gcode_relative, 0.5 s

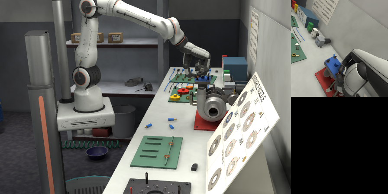R 581 -249 1019, 6 1 -100, 100 6 6, 0, tips 23 50 155, 26 80 156, 9 63 92, -14 59 82, -31 58 74. Base. Camera 27 -1835 1450, 17 94 -30, 98 -19 -3

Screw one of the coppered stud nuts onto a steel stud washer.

G91 G1 X-0.2 Y-0.6 Z-3.8 A0.0 B0.0 C0.0 S0.0
